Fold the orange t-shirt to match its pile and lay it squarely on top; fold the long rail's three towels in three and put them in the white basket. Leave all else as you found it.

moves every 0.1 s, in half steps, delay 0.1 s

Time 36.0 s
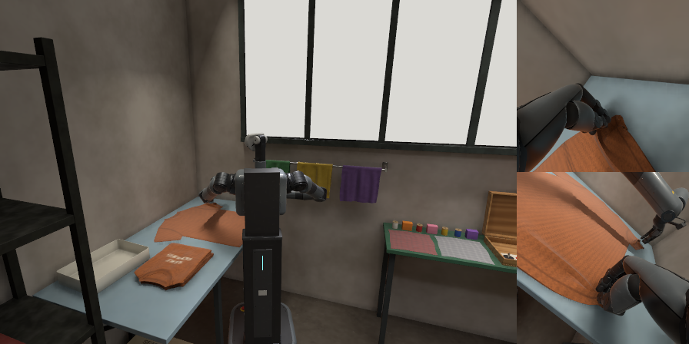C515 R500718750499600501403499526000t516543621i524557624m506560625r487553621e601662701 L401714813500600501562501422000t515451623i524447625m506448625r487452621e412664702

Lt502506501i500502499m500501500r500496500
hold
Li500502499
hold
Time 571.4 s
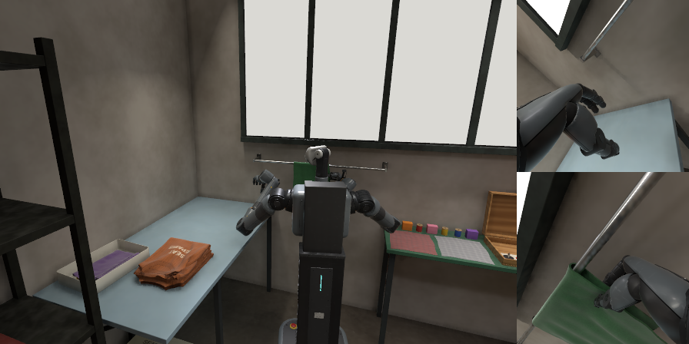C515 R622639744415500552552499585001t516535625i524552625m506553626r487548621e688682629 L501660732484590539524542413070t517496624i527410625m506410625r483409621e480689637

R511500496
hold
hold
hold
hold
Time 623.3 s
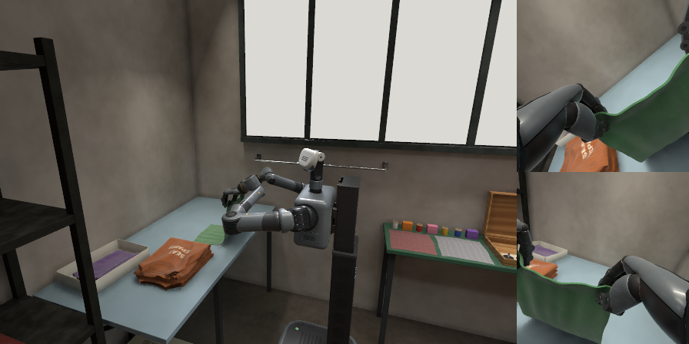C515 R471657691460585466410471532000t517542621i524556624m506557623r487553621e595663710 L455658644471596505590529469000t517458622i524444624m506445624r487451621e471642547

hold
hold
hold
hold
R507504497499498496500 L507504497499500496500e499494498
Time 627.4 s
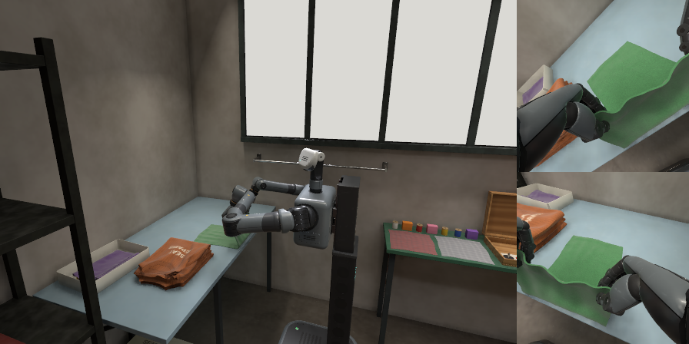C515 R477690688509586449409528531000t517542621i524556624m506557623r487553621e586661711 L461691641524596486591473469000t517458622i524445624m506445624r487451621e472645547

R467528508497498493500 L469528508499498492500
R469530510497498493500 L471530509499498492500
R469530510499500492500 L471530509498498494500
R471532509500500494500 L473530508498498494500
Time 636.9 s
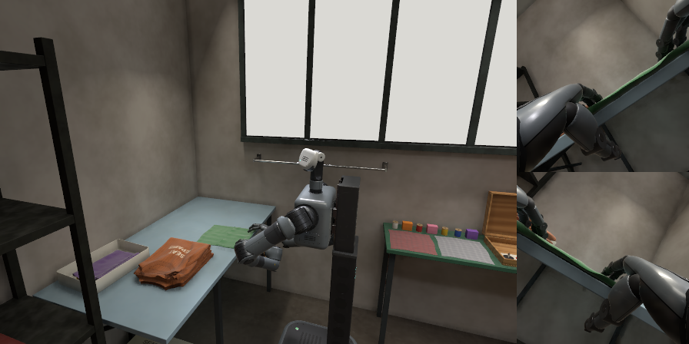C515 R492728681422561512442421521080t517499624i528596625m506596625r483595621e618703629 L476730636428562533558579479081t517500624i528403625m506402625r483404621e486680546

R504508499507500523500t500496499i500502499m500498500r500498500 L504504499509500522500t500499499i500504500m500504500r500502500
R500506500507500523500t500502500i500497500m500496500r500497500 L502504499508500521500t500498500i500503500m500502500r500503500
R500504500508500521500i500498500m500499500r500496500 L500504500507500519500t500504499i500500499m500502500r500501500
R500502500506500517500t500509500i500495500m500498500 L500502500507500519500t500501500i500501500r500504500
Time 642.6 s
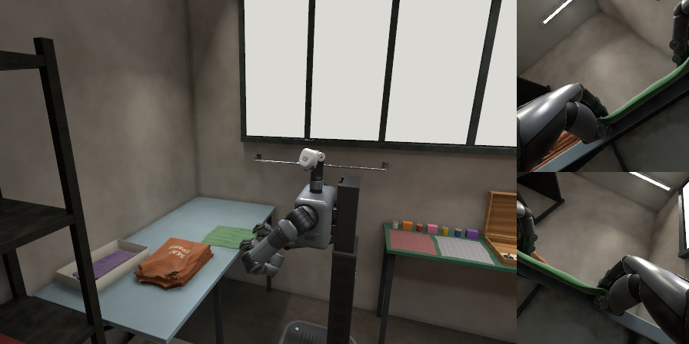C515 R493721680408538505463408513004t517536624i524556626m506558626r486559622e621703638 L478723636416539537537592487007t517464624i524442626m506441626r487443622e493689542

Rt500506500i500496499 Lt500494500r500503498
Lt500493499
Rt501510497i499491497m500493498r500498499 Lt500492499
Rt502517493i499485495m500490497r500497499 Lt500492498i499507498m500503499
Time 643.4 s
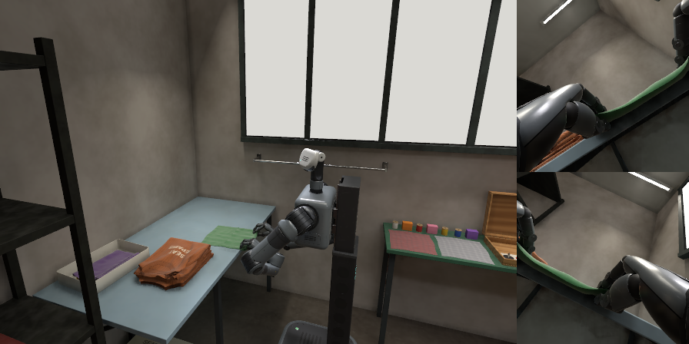C515 R493721680408538505463408513001t517538624i524554626m506557626r486558621e621703638 L478723636416539537537592487000t517457624i525441626m506441625r487444621e493689542

Lt503479491m500508497
R498504501499500496500 L494502500499500496500
R498496501496500491500 L496494501496500491500
R498484501495500487500 L496480501495500487500
R500470500494500485500 L496468501494500485500
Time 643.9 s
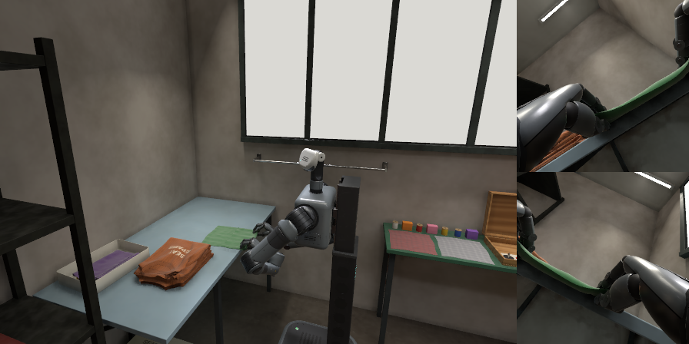C515 R493721680409540505461409514001t517538624i524554626m506556626r487557620e622703638 L478722636417542537539591486000t516457624i525441626m506442625r487446620e492688541

R496460501495500481500m500491496r500499500 L492458501495500482500
R490452506494500479500 L486452503494500479500
R484450508492500479500 L483450506491500478500e477472485
R481450507492500479500r500499500 L481452507492500479500e479472489
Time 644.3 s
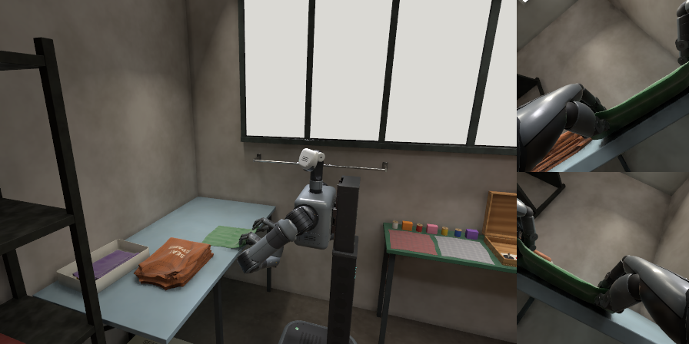C515 R492713681415553502448416518000t517537624i524554626m506554625r487555620e626700645 L476714636424554535552584482000t516457623i524442626m506442625r487448620e489685537

R479452508493500477500 L479454506492500479500e483476489
R478456509493500477500t503524490 L477454507491500478500e484478491
R474456510491500478500r500499500 L473454508493500477500e485478495
R470456511491500478500 L469456510493500477500e486478497
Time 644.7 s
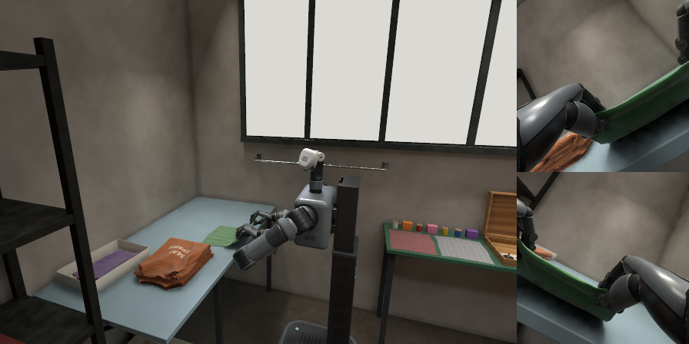C515 R487702682427568498433429524000t517537624i524553626m506554625r487554620e625695669 L471703638436570530567571476000t516457624i524442626m506442624r487448620e484678534

R466458511493500477500 L468458510491500478500e487478501
R466460511493500475500r500499500 L468460510491498476500e486478503
R465464514493500475500 L466464511493498475500
R463466514493500475500 L462464512493500477500
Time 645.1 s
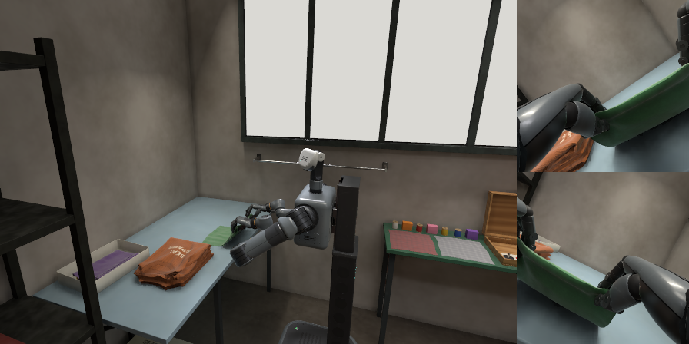C515 R481694684439579493423442527000t517537624i524553626m506553625r487554620e618687686 L465695640448582526577558473000t516457624i524442626m506443624r487448620e482674535

R460468513493500475500r500499500 L461468511491500478500
R458472514493498475500 L461472511491498476500
R458478514493498477500 L459478511493498475500
R456482515493500477500r500499500 L457482512493500477500e487476516
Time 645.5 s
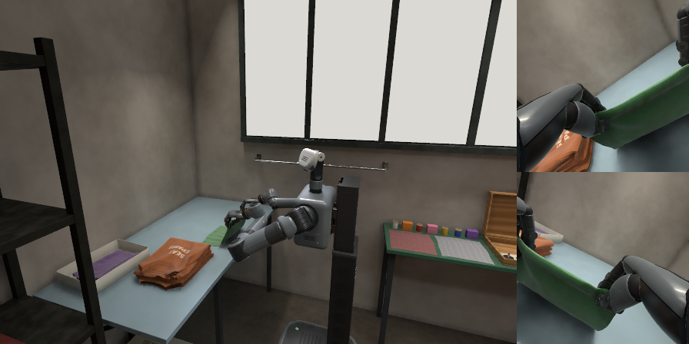C515 R473688687455588488413460530000t516537624i524553626m506553625r487553620e603674703 L457689643464591520587540470000t516457624i524443626m506443624r487448620e479670537

R456486515493500475500 L456484513491500478500
R456488515491498476500 L455488511491498478500
R454494515491498478500r500499500 L457494512493498477500
R454500513493498477500 L456498513493498477500
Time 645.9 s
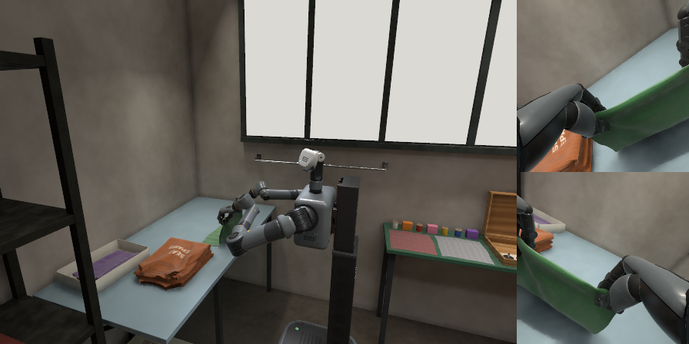C515 R464685690472594482407479531000t516537624i524553626m506553625r487552620e587666710 L449686645482597513592522469000t516457624i524443626m506443624r487448620e477665542

R452508514493498477500 L453506512493498477500
R450514515494498479500r500499500 L453512512494498479500
R452518514495498481500 L453518512493498481500
R454520513495498481500 L453520512494498483500
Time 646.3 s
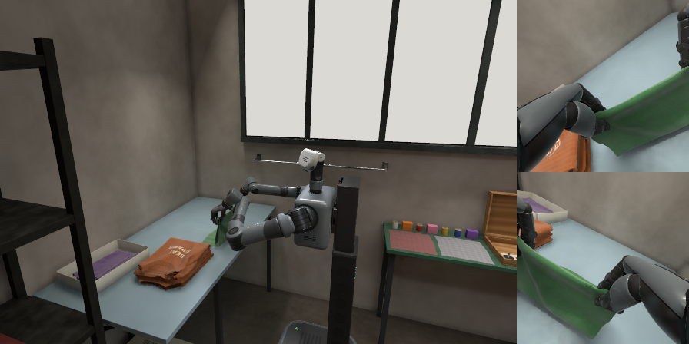C515 R454686693489596476405497531000t516537624i524553626m506553625r487551620e570663710 L439687648500600508595503469000t516457624i524443626m506443624r487448620e476662549

R456524513495500482500r500499500 L456522513496498484500e500480532
R456526513497500486500 L457526510497498486500
R457528512498498488500 L458528508496498489500
R461532511498498488500r500499499 L459532509496498489500
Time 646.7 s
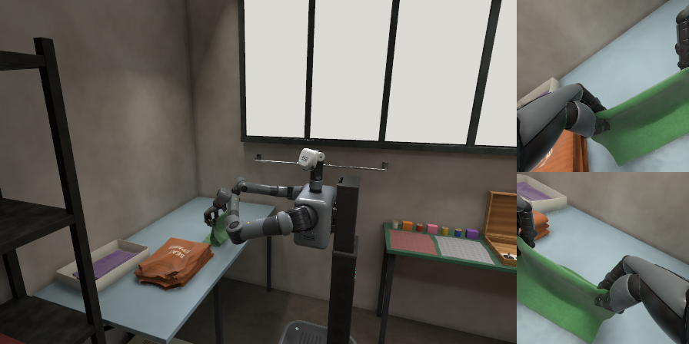C515 R444691696503596472405511530000t516537624i524553626m506553625r487550620e555661706 L430692651513599504595489470000t516457624i524443626m506443624r487448620e476658556

R463534510498500490500 L460536509496498489500
R467536508499500492500 L464538507497498493500
R469538508499500492500 L468540506498498494500
R471540507497500493500 L472542504497498493500
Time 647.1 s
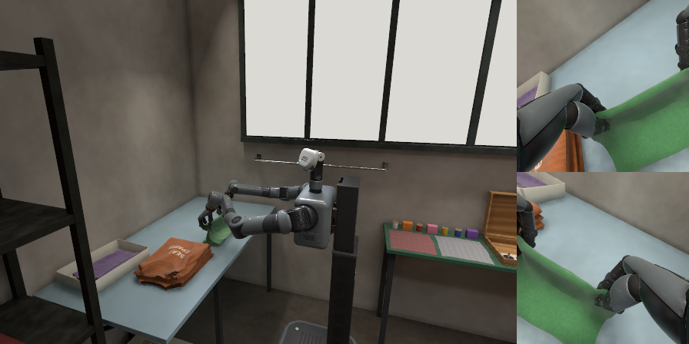C515 R435700699512594469406521528000t516537624i524552626m506553625r487549619e541660698 L422701654523597501594479472000t516457624i524443626m506443624r487448620e479655567

R476540505497500493500 L474542504495498493500
R482540505500500494500 L478540504497500497500
R487532505500500496500 L484534502499500498500
R493524503 L489526500499500498500
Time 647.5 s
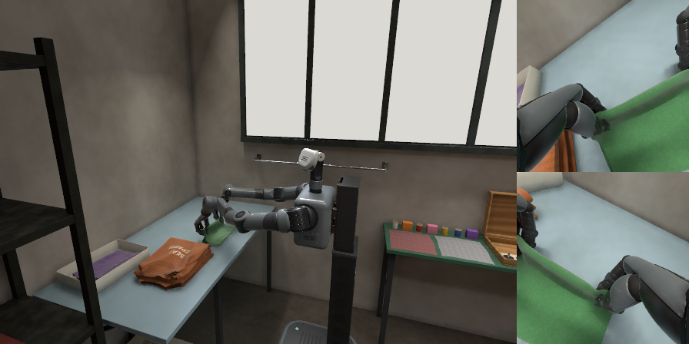C515 R431708700517593467408527527000t516537624i524552626m506553625r487549619e534660692 L417709655528596499592473472000t516457624i524443626m506443624r487448620e483653576

R496516501501500497500 L496516500
hold
L497502499
hold
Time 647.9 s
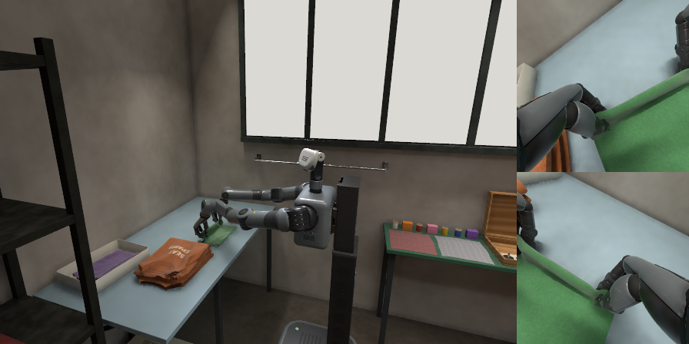C515 R429712700519592467408529527000t516537624i524552626m506553625r487549619e531659689 L416713655529596499592472472000t516457624i524443626m506443624r487448620e485653581

hold
R502500499 L502498499
R506500498499500498500 L505500496499500496500
R509500496499500496500 L509500496498500494500
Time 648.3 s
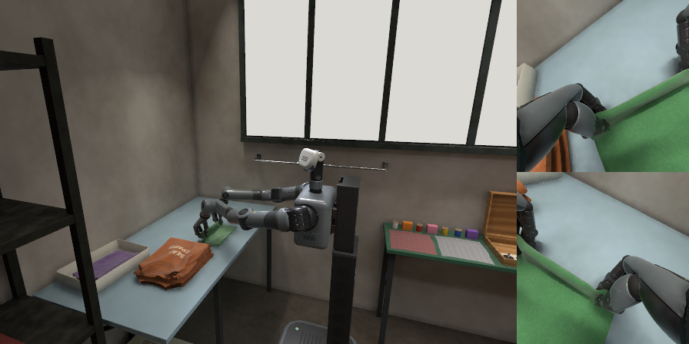C515 R430712700519593467408529527000t516537624i524552626m506553625r487549619e531659689 L416713655528596499592472473000t516457624i524443626m506443624r487448620e485653580

R511500496499500496500 L512500498498500494500
R511500496499500496500 L511500496498500494500
R511500496498502494500 L511500496498500494500
R511500496498502494500 L511500496498500494500
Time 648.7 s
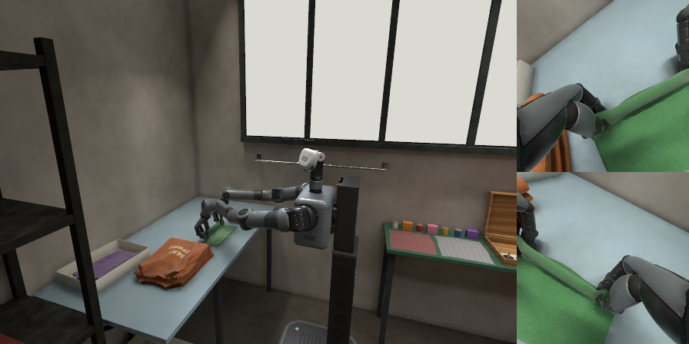C515 R432712699521592467409531527000t516537624i524552626m506553625r487549619e532660690 L418713654532595498591468473000t516457624i524443626m506443624r487448620e485653580

R507500497r500501501
hold
L502500499
Rr500499500
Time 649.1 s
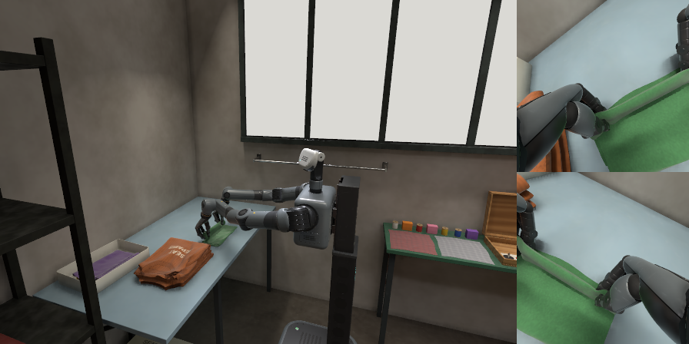C515 R433712699523591465410534528000t516537624i524552626m506553625r487550620e533660691 L420713654535594497590466473000t516457624i524443626m506443624r487448620e485653580

hold
hold
hold
R496500501501500504500 L494500502501502504500
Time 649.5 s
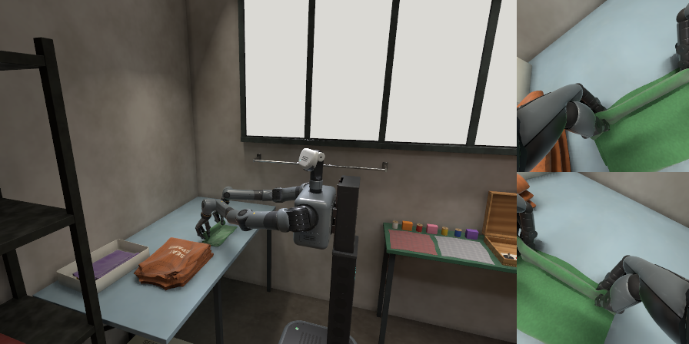C515 R433712699523591465410534528000t516537624i524552625m506553625r487549620e533660691 L420713654535594497590466473000t516457624i524443626m506443624r487448620e485653580

R491500504502498506500 L490502506503502507500
R489500504503498507500 L487502505503500507500
R488498502503500507500 L489500504503500507500
R493498503502500506500t503518493i499490496m500497498r500503500 L491498504503500507500t503486494i499510496m500503499r500498500
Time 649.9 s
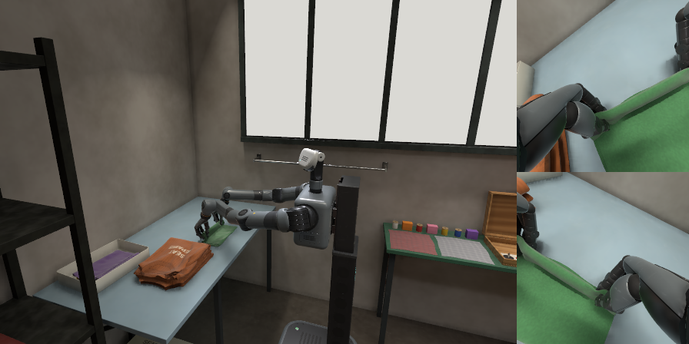C515 R431712699519593467408528528000t516537624i524552626m506553625r487549620e533661691 L417713655530596498592471472000t516457624i524443626m506443624r487448620e485653580

R496498501501500504500t502510497i500497498m500499499r500504501 L494498502t502496498i500506498m500502500r500497501
R498498501501500504500t501497499i501507499m500507500r499509501 L496496501501500504500t501509500i500496499m500496501r499491501
R498496501t501501499i500503499m500502500r500505501 Lt501505500i500500499m500501500r500497501
R496496501501500502500t501495500i501507499m500507500r499508500 L498498501501500502500t501510500i501494499m500495500r499493500
